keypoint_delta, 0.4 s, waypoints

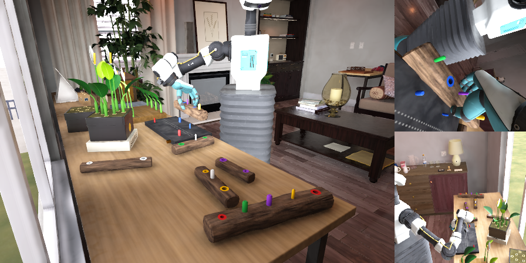R -45 268 1173, 22 90 -38, 87 0 49, 44, tips 16 16 124, 21 76 125, 4 75 125, -12 68 120, -28 71 109. Base. Camera 383, -1 32 95, 100 2 0

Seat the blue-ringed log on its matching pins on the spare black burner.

R483515489508501508482502492t500531491i499482496m500489496r500497499l500500500 B500500500
